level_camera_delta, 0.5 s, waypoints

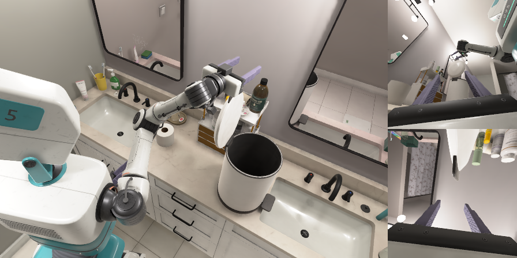R 200 458 726, 66 9 75, -75 1 66, 74. L -288 1003 651, 67 -73 13, -12 -28 -95, 78. Camera 1104, 3 73 68, 100 -4 0

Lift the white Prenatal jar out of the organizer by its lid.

R454546533442489463500 L504502499500499499500
